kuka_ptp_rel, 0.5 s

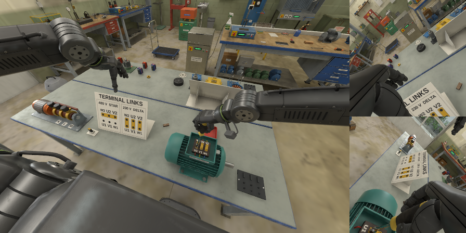R joints 114 30 -121 118 95 -30 6, 418 9 395, 3 -5 -100, 20 98 -4, 21, tips 10 22 104, 18 51 105, 3 59 104, -10 53 102, -23 53 91. L joints 7 109 4 124 84 -64 53, 443 372 527, 0 0 -100, -98 -21 0, 81, tips 13 10 103, 18 -89 104, 3 -90 105, -11 -90 102, -24 -88 86. Torso joints 936. Base. Camera 126 29 802, 61 21 -77, 33 -94 0

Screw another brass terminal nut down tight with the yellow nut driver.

R: PTP_REL {A1 1.48, A2 -1.10, A3 -1.38, A4 1.09, A5 -5.23, A6 0.77, A7 9.36}
R: GRIP(5.7)
R: SET_thumb({thumb_x 1.0, thumb_y -0.1, thumb_z 0.0})
L: PTP_REL {A1 0.41, A2 -0.23, A3 -0.37, A4 -0.04, A5 -0.05, A6 -0.09, A7 -0.21}
